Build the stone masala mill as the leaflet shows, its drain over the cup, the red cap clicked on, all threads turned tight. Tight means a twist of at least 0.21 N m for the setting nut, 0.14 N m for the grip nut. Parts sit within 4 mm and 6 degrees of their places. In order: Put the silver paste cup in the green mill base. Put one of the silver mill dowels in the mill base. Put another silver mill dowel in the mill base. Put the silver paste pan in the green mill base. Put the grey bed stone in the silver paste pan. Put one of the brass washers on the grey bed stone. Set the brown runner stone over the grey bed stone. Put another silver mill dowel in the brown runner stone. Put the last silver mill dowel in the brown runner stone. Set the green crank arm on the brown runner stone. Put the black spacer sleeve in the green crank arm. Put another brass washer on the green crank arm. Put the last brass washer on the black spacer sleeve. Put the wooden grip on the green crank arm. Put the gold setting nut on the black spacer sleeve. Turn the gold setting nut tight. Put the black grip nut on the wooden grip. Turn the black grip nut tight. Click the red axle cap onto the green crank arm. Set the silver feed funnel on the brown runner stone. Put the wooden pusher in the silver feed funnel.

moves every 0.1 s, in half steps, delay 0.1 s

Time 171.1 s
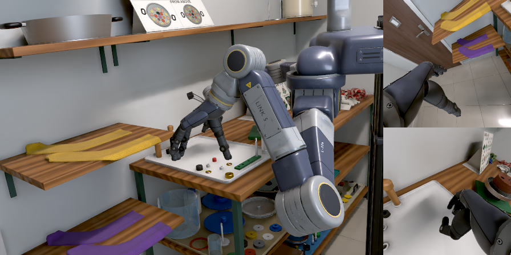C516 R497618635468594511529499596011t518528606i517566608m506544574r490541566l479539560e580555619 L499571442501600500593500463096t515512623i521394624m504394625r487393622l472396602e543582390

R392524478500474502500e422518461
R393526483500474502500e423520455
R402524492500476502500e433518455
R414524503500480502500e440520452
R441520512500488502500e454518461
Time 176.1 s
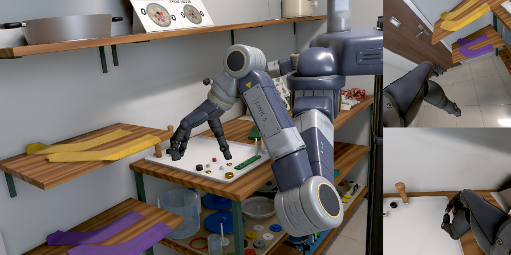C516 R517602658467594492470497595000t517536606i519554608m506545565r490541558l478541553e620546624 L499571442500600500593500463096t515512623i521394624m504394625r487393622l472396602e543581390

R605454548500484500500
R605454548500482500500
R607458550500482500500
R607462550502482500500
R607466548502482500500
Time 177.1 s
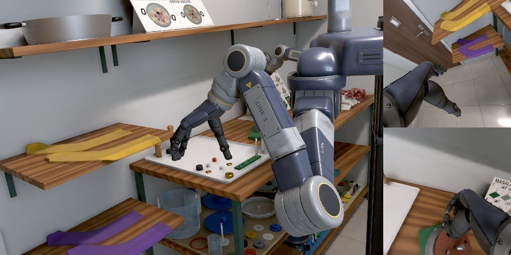C516 R580585687470594482438495579000t517536606i519554608m506545565r490541558l478541553e650552611 L499571442500600500593500463096t515512623i521394624m504394625r487393622l472396602e543581390

R594534542502484500500
R573556532500486500500
R547560519
R524550511 L500500498
R510536502502500498500
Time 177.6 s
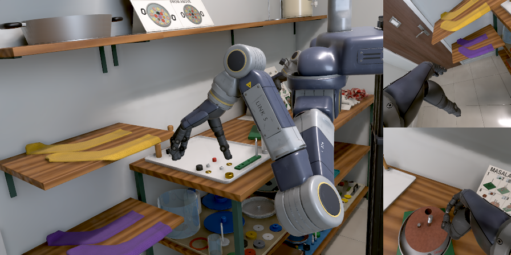C516 R594598694471593479432495573000t517536606i519554608m506545565r490541558l478541553e646559613 L499571442500600500593500463096t515512623i521394624m504394625r487393622l472396602e543581390

R504524499
R502510498t502503499m500500499r500501499l500501499
R500502498
hold
hold
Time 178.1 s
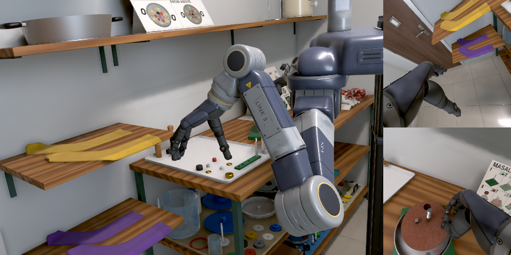C516 R594601694472594480432495573000t519535606i519553608m506545564r490542557l478541552e646561612 L499571442500600500593500463096t515512623i521394624m504394625r487393622l472396602e543581390

R505500497t500503499i500497499m500500501r500500501
R507502495t500502499m500499502r500500502l501499501
R505502495498500502500m500499503l501499502
Rr500499502
R500498498500500500500
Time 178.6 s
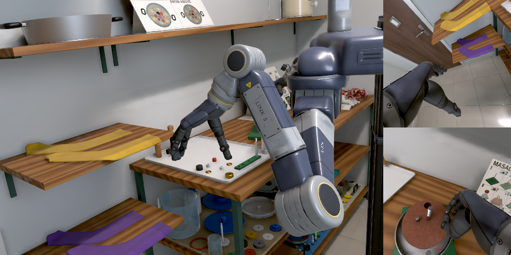C516 R594602694471593479432495573000t518535606i519553608m506544567r490541560l479540554e646561612 L499571442500600500593500463096t515512623i521394624m504394625r487393622l472396602e543581390

hold
hold
R502500498
R504502501
R502506500
R500508498
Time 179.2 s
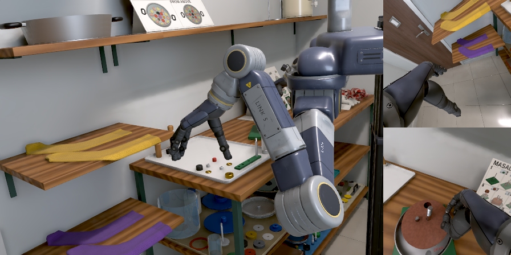C516 R595603694471594479432495573000t518535606i519553608m506544567r490541560l479540554e646562612 L499571442500600500593500463096t515512623i521394624m504394625r487393622l472396602e543581390

hold
R502500498
hold
hold
R500504498
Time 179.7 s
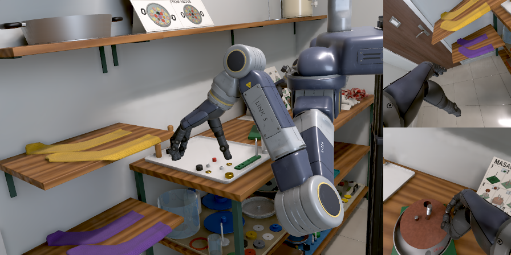C516 R595604694471594479432495573000t518535606i519553608m506544567r490541560l479540554e646562612 L499571442500600500593500463096t515512623i521394624m504394625r487393622l472396602e543581390

R500508498
R502510498e500500500
R502510498e500500500
R503506496e503502496
hold
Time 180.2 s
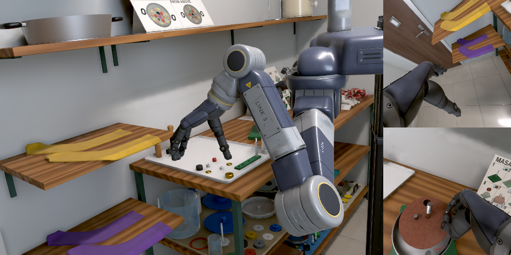C516 R595607694471594479432495573000t518535606i519553608m506544567r490541560l479540554e646563612 L499571442500600500593500463096t515512623i521394624m504394625r487393622l472396602e543581390

hold
hold
Rt500501500i500499499
Rt500500501i500499500
Rt500498500i500501500
Rt500496501i500503500
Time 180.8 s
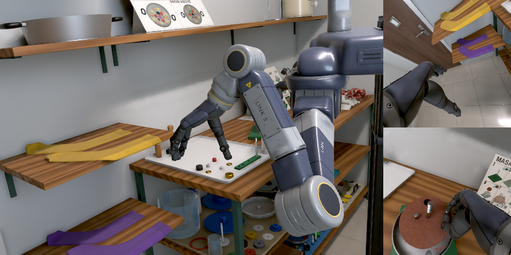C516 R595607694471594479432495573000t518534606i519554609m506544567r490541560l479540554e646563612 L499571442500600500593500463096t515512623i521394624m504394625r487393622l472396602e543581390

R500500498t500495501i499504500
Rt500493500i499509500m500500502r500500502l500500501
Rt499493500i499507499l500499502
R502496498t499494501m500500502r500500502l501498503
R502480498m500500505r500500502l501499503
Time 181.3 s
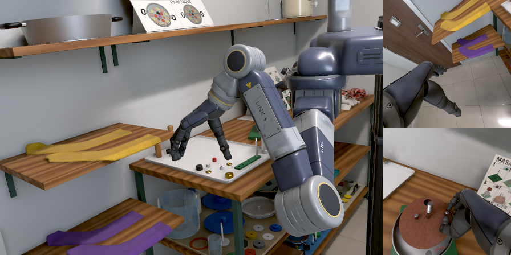C516 R595607694471594479432496573012t518526606i518563608m506544569r490541562l479539556e646563612 L499571442500600500593500463096t515512623i521394624m504394625r487393622l472396602e543581390

R499460496t498491500i499506500r500500502l500500502
R491442482504500499500t497487503i498514500m500500502r500500502l500500502
R482432464t498487510i498521511m500500501r500500502
R467440437507498497500t499484516i498523517e551474467
R451458414509496496500t500487513i500514513r500499501l500500501e546512462
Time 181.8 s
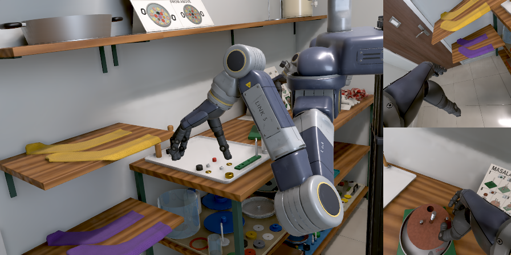C516 R591594689472594482432494573037t515511614i515583616m506544573r490541565l479539559e654557608 L499571442500600500593500463096t515512623i521394624m504394625r487393622l472396602e543581390

R446478405509498496500t502492506r500499501e515586464
R449488411509500496500t501498501i500502501e487614471
R449498413509500496500t501498501e474604475
R444506404509498496500e464596475
R441512398509496496500t499499500e450598473
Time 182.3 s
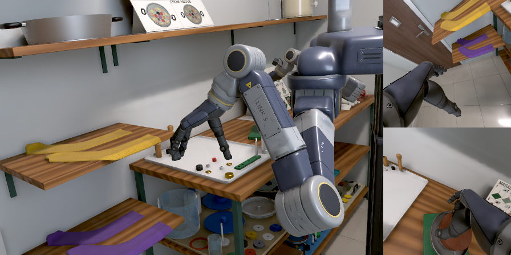C516 R575591662477597492431490572055t517499625i515594625m506544574r490540566l479539560e651583599 L499571442500600500593500463096t515512623i521394624m504394625r487393622l472396602e543581390

R441516398509498496500t498500500e434598472
R441522398509498496500e421596465
R441526400509498494500e412588458
R443530402509498494500e408580447
R445536402509498496500e426566440
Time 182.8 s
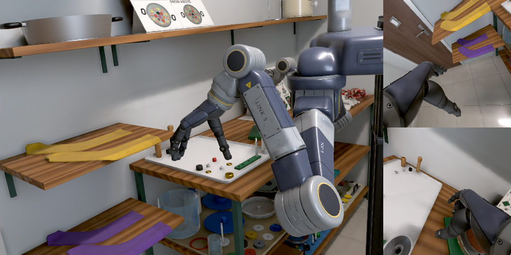C516 R559597634482598501430486570055t515499625i515594625m506544574r490540566l479539560e630608587 L499571442500600500593500463096t515512623i521394624m504394625r487393622l472396602e543581390

R446542405509500496500
R448546407509500496500
R453550414507498495500
R457552423507498495500
R461552434507500497500
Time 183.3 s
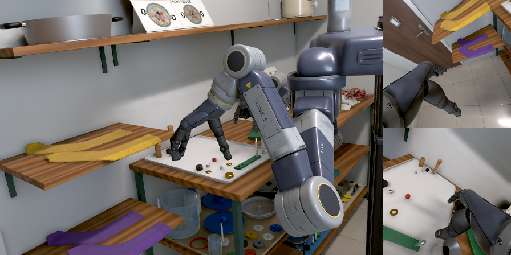C516 R546609612485599508429484569055t515499625i515594625m506544574r490540566l479539560e617621563 L499571442500600500593500463096t515512623i521394624m504394625r487393622l472396602e543581390

R471550450506500499500
R479550462504500499500e444492339
R485550471502500498500e468480376
R491546480
R498534491
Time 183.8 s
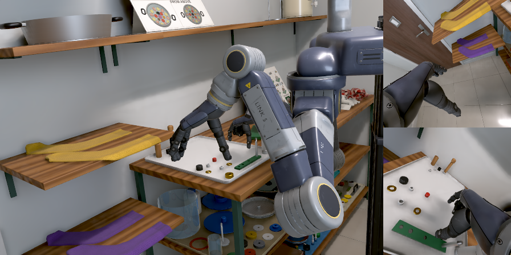C516 R539623601487598512429482568055t515499625i515594625m506544574r490540566l479539560e606619527 L499571442500600500593500463096t515512623i521394624m504394625r487393622l472396602e543581390

R502516498500500500500
hold
R502498500
hold
R502508500
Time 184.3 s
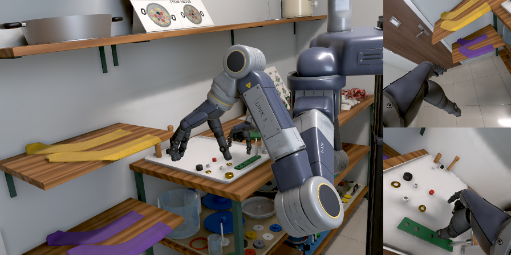C516 R539626600487598512429482568055t515499625i515594625m506544574r490540566l479539560e606618524 L499571442500600500593500463096t515512623i521394624m504394625r487393622l472396602e543581390

R504524503
R504534503
R504530503
R502524500
R502516502
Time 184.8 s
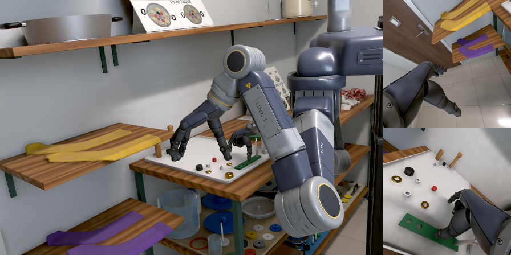C516 R539633600487598512429482568055t515499625i515594625m506544574r490540566l479539560e605616519 L499571442500600500593500463096t515512623i521394624m504394625r487393622l472396602e543581390

R499510506
R494510511
R489510516
R484510521t500504500
R484506523t500508501
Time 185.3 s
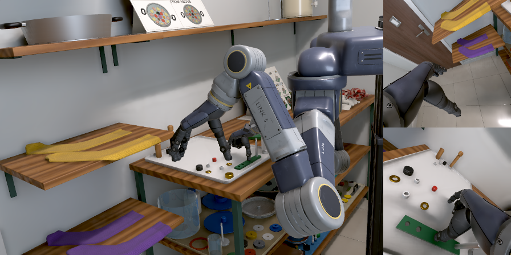C516 R536634603488599511429484568061t515493623i515594625m506544574r490540566l479539560e606619525 L499571442500600500593500463096t515512623i521394624m504394625r487393622l472396602e543581390

R486498520t501510501e499508526
R492490513504500501500t500511501i500492495
R501482504504500499500t500510496i500486486
R513480494504502491500t500511489i501486484
R525490484506502481500t501511484i502490489
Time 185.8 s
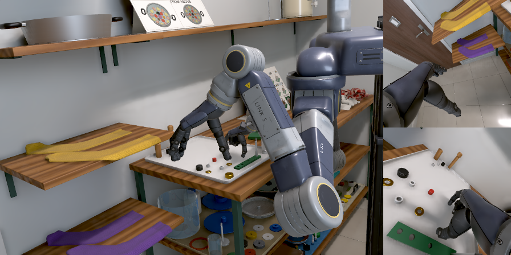C516 R536631605492599513428485568037t515509620i515579612m506544574r490540566l479539560e607621533 L499571442501600500593500463096t515512623i521394624m504394625r487393622l472396602e543581390

R534498482507502475500t501509487i501497496
R537504478507502471500i500498499
R534504482507502473500i500498499
R527502485506502479500t500502499i500499499
R518502489503500484500t500504499i500497499m500500499r500500498l500501498
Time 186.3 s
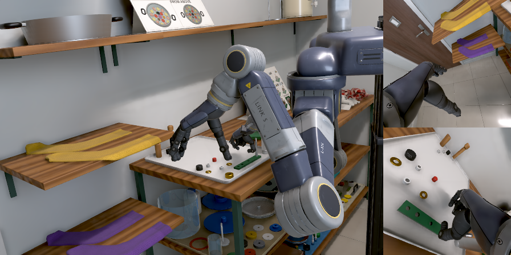C516 R546631599517597520428498569025t516519607i516574607m506544574r490540566l478539560e609620530 L499571442501600500593500463096t515512623i521394624m504394625r487393622l472396602e543581390

R511502496501500492500t500501500i500499500m500500501r499500500l501500500
Rt500502500i500497500m500500499r500500499l501500499
Rt500499500i500500501m500500501r500500501l500500501
Rt501500500i500501501
hold
Ri500501500
hold
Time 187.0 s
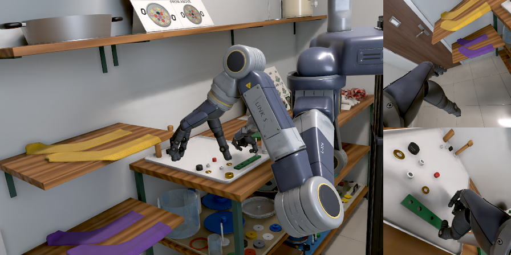C516 R546631599519596520428500569023t517520606i517573608m506543574r490540566l478539560e609620530 L499571442500600500593500463096t515512623i521394624m504394625r487393622l472396602e543581390

hold
R502500502t499500500
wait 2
R500496500501500508500t500498500i500503500
R498492498501500516500t499490507i499511509
R499488496502500521500t499486515i498519518
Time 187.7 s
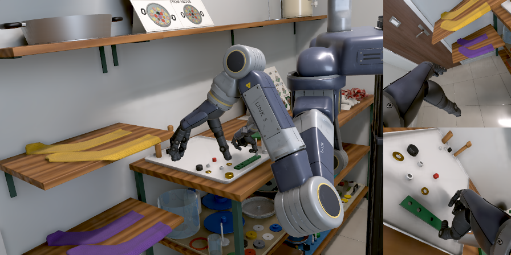C516 R545630599511597521428494569033t516514611i516582615m506543574r490540566l478539560e609619526 L499571442501600500593500463096t515512623i521394624m504394625r487393622l472396602e543581390

R497488493502500523500t500483516i499515514
R497490493502502521500t500489509
R498492498501500516500i500501501e499480459
R502496500500500510500t501499500e498488477
Rt501498500
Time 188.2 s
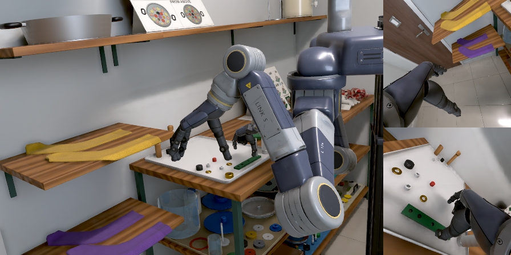C516 R544628598497598522430482569053t516501624i515594626m506543574r490540566l478539560e609614515 L499572442501600500593500463096t515512623i521394624m504394625r487393622l472396602e543581390

R502500500t499498500
hold
hold
R502512500
R502524500
R502526500
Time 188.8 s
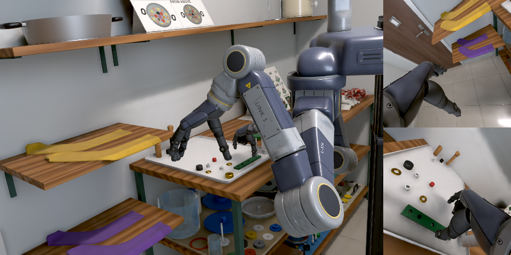C516 R544630598497598522430483569055t515499624i515594626m506543574r490540566l478539560e609613513 L499571442501600500593500463096t515512623i521394624m504394625r487393622l472396602e543581390

R504524503
R501522504
R497516506
R494508509
R492504513
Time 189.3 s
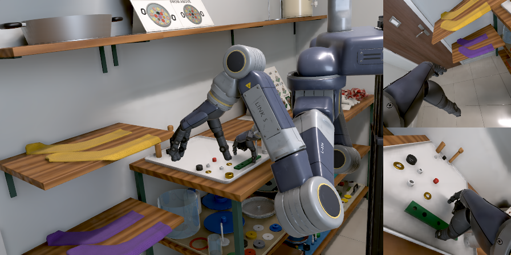C516 R543635598497598522430483569057t515496624i515594626m506543574r490540566l478539560e609613513 L499571441500600500593500463096t515512623i521394624m504394625r487393622l472396602e543581390

R489504516t500503501
R489504518502500500500t501505501
R492498513
R494490509t501505501i500497500e494506513
R499480504500500500500t500501501i500490491e493506515
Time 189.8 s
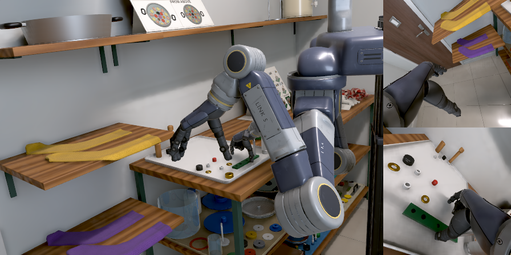C516 R540635601498598522430483569055t515498624i515594626m506543574r490540566l478539560e608616519 L499571442500600500593500463096t515512623i521394624m504394625r487393622l472396602e543581390

R506474499499500494500t500499500i500489488
R518482493499500484500i501489484
R524494490498502475500t500499500i502491490
R524500490496502475500t500505500i500500501m500500499
R521502494498502479500t500503500i500500499m499500500
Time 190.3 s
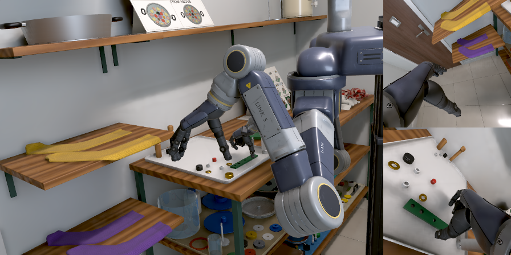C516 R545631599514597520429495570047t515498625i516576610m506544574r490540566l478539560e609620528 L499571442500600500593500463096t515512623i521394624m504394625r487393622l472396602e543581390

R513502496498500487500t500507498i500499498
R504500499499500496500t501510492
Rt501515483i500498499
Rt500512484i500498499m501500500
Rt500507491i500499499
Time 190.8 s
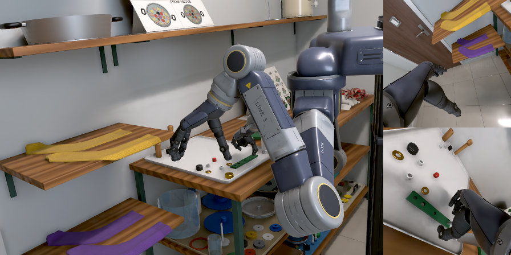C516 R546631599519596520429500570026t516517608i516574608m506543574r490540566l478539560e609621532 L499571442500600500593500463096t515512623i521394624m504394625r487393622l472396602e543581390

Rt499498503i501496499m500500499r500500499l501500499
R504502501t500502499i500499500m499500500r500500501l501500500
R504516499i500498500m500500499r500500499
R505530497t501507496i501496499m500500498r500501498l500500498
R507534497t501501499i500501500m500500501r500500501l500500501
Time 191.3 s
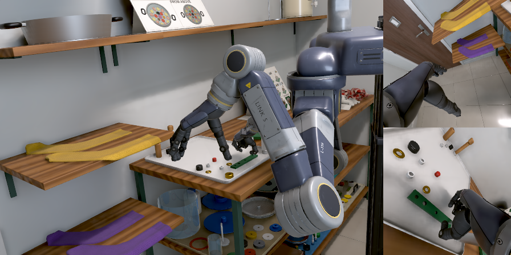C516 R547636598519596520429500570020t516522606i517570607m506544573r490541565l479539558e609619526 L499571442500600500593500463096t515512623i521394624m504394625r487393622l472396602e543581390

R504532499r500500501l500500501e497484459
R502530500i499503501e498488469
R502526500
R502516500
R504506501
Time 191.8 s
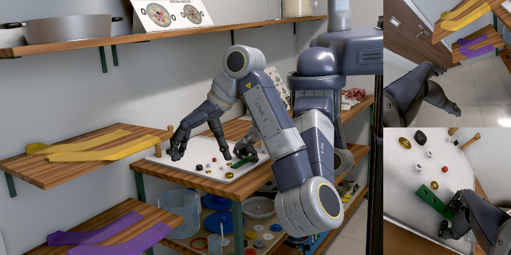C516 R547641598519596520429499570023t517520606i517573607m506543575r490540566l479539560e609616519 L499571442500600500593500463096t515512623i521394624m504394625r487393622l472396602e543581390

hold
Rt500504500i500497501
Rt500505500i500496501
hold
Ri500496501
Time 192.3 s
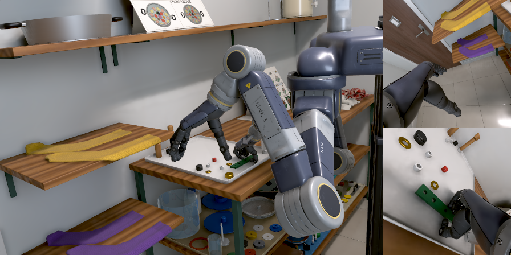C516 R547641598519596520429499570017t517525606i517570607m506543575r490540566l479539560e609616519 L499571442500600500593500463096t515512623i521394624m504394625r487393622l472396602e543581390

Rt500502500i500496501
Ri500496501
Rt501502500i501496501
Rt501503500i501496501
Ri500496501
Rt500501499i500498499m500500499
Rt500505497i501494497m501500497r500500497l500500498
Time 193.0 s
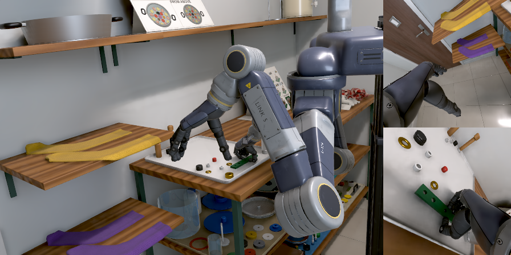C516 R547641598519596520429499570012t517528606i517566607m506543574r490540566l479539560e609616519 L499571442501600500593500463096t515512623i521394624m504394625r487393622l472396602e543581390

Rt501510496i502490496
Rt501511496i502490496m500500497r500500497l501500497
Rt501512496i502488496m500500497r500500497
Rm500500497r500500497l501501497
Rm500500497r500500497
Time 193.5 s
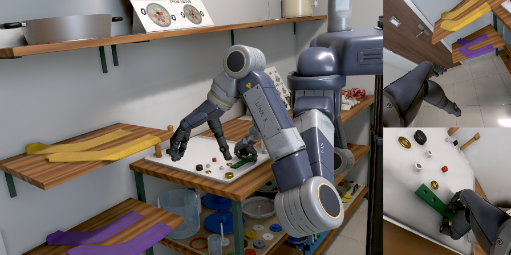C516 R547641598519596520429499570011t517528606i518565607m506543569r490540561l479540556e609616519 L499571442500600500593500463096t515512623i521394624m504394625r487393622l472396602e543581390

Rm500500497r500500497l500500498
R502502500m500500497l500500498
R502488500m500500497r500501497l500500498
R502474500
R504464501m500501498l500501498
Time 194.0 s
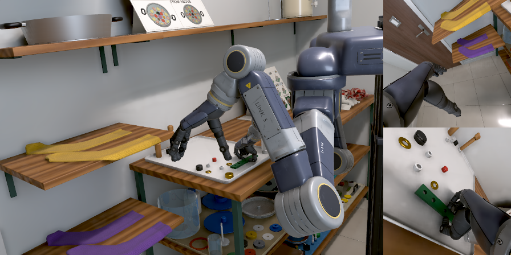C516 R547640598519596520429500570011t517528607i518565608m506544565r491541557l479540553e609617521 L499571442501600500593500463096t515512623i521394624m504394625r487393622l472396602e543581390

R504466501
R502478500t501511495i502490495m500501498r499501499
Rt501512494i502488494l500501499
Rt501511495i501490495r499502499
Rt501512494i501488494
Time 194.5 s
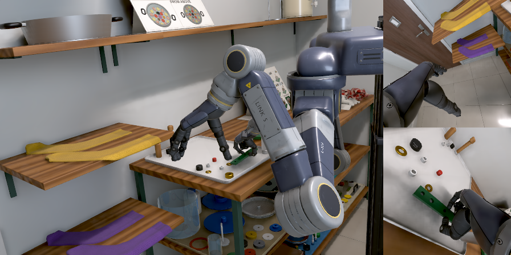C516 R547635598519596520429500570011t518528607i518565608m506545562r490542556l478542551e609618525 L499571442500600500593500463096t515512623i521394624m504394625r487393622l472396602e543581390

hold
Re511506516
Re522510535
Re525510539
Re522508537
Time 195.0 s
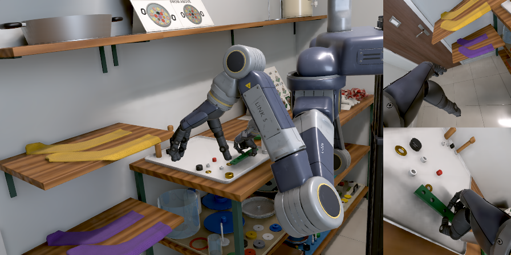C516 R547635598519596520429500570011t518528607i517565608m506545562r490543555l478542550e612620530 L499571442501600500593500463096t515512623i521394624m504394625r487393622l472396602e543581390

Re517508532
Re513506527
Re512504525
Re510502522
Re509502518
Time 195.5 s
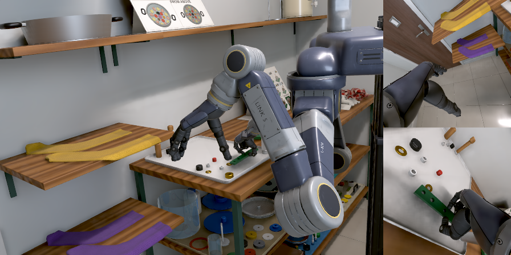C516 R547635598519596520429500570011t518528607i517565608m506545562r490543555l478542550e616621537 L499571442501600500593500463096t515512623i521394624m504394625r487393622l472396602e543581390

Re507502516
Re507502516
hold
R504498501e506502513
Re507502518
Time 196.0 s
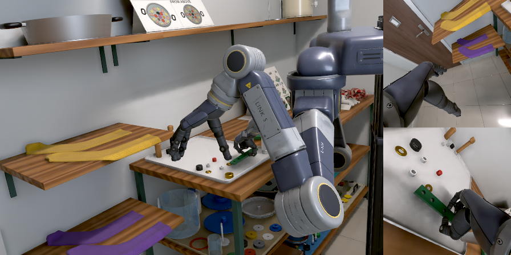C516 R547635598519596520429500570011t518528607i517565608m506545562r490543555l478542550e618621541 L499571442500600500593500463096t515512623i521394624m504394625r487393622l472396602e543582390

hold
Re504500513
hold
Re504500513
hold
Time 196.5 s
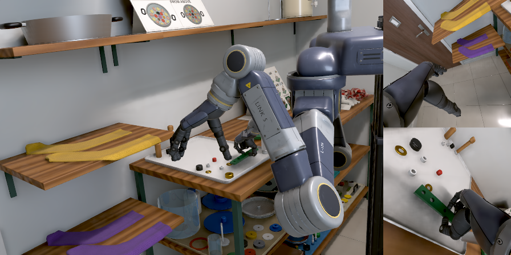C516 R547635598519596520429500570011t518528607i517565608m506545562r490543555l478542550e620621544 L499571442500600500593500463096t515512623i521394624m504394625r487393622l472396602e543581390

Re504500513
hold
Re504500513
hold
Re505500515
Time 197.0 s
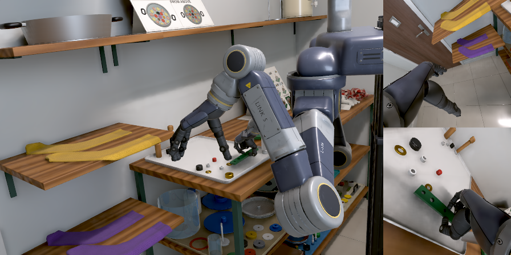C516 R547635598519596520429500570011t518528607i517565608m506545562r490543555l478542550e621621547 L499571442500600500593500463096t515512623i521394624m504394625r487393622l472396602e543581390

hold
R502496500e505500517
Re507500520
hold
R502492498t499512495e502498513
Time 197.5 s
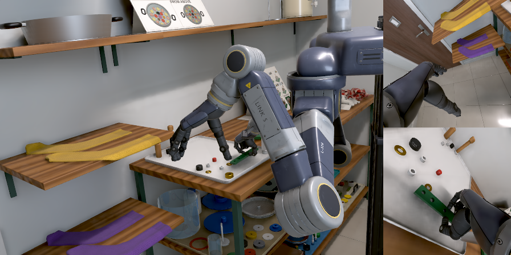C516 R547635598519596519429500570011t518528607i517565608m506545562r490543555l478542550e622621551 L499571442500600500593500463096t515512623i521394624m504394625r487393622l472396602e543581390

R507476493500498500500e498500510
R515456486
R522440482
R526424482500498500500
R531410487500494500500
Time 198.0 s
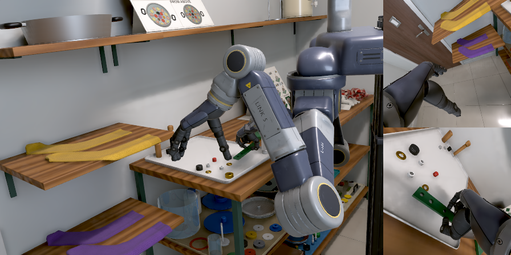C516 R551622595518596520428499569011t517528607i517565608m506545562r490543555l478542550e617622550 L499571442500600500593500463096t515512623i521394624m504394625r487393622l472396602e543581390

R537404499498492502500
R540410513498492502500e349490448
R540420526498492500500e327470466
R535438533498492500500e335452490
R528448538500494500500e342432499
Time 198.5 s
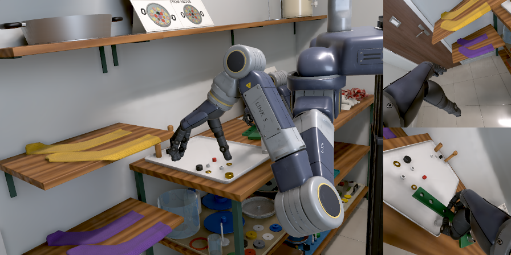C516 R560601598516597520423499564011t516528607i517565608m506545562r490543555l478542550e579617541 L499571442500600500593500463096t515512623i521394624m504394625r487393622l472396602e543581390

R527454540500494500500e340406499
R531456544498492500500e341378522
R533456553498492500500e364360552
R535456565498490502500e393356582
R539458578500490502500e430360603
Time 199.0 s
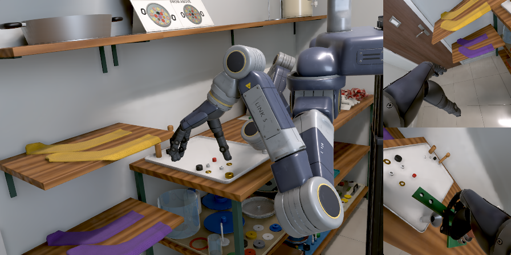C516 R568588612513597519418500558011t516528607i517565608m506545562r490543555l478542550e541583552 L499571442501600500593500463096t515512623i521394624m504394625r487393622l472396602e543582390

R543458589500488500500e463372613
R542462595498488500500e488380610
R540468595498490502500e509380597
R540474595500490502500e521386585
R537476596500488502500e531396575
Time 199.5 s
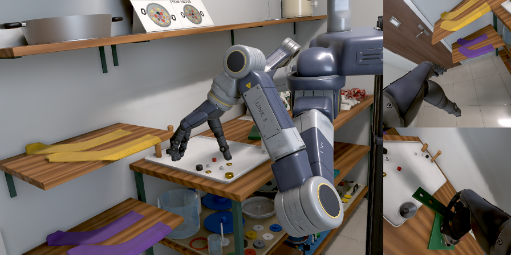C516 R578580635510598518413500550011t516528607i517565608m506545562r490543555l478542550e539549581 L499571442500600500593500463096t515512623i521394624m504394625r487393622l472396602e543582390

R535482598500488502500e544402569
R533486599500490502500e554410563
R530488601500490500500e561438564
R530492601498488500500e565474569
R531498599498490502500e570500572
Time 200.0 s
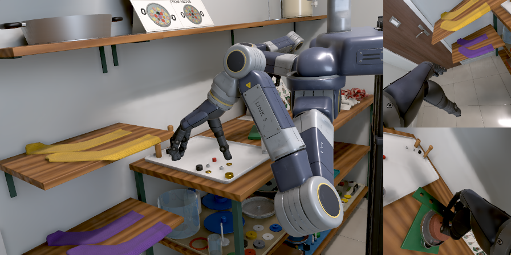C516 R587576662507598517408499539011t516528607i517565608m506545562r490543555l478542550e555530601 L499571442500600500593500463096t515512623i521394624m504394625r487393622l472396602e543582390

R529506599500490502500e573510566
R527512598500490502500e582514564
R526516592498490502500e585518556
R520522577500492502500e579520547
R516528560500494502500e563528532
